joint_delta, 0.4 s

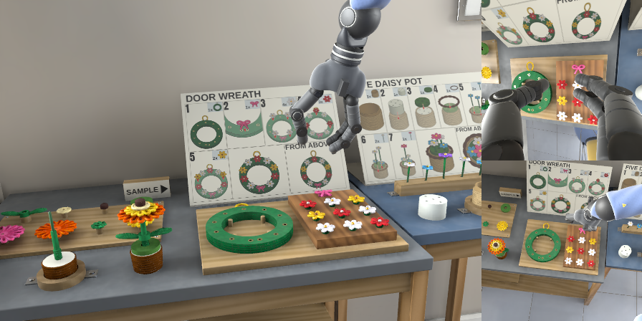R joints 141 13 -129 123 -42 10 -52, 668 43 190, 31 12 -94, -35 -91 -23, 46, tips 0 -35 176, 15 34 178, -15 34 178. Torso joints 492. Camera -99 582 442, 87 -40 -30, -43 -90 -5

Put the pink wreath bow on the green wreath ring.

R416492500387428657514501t500500500i500500500m500500500
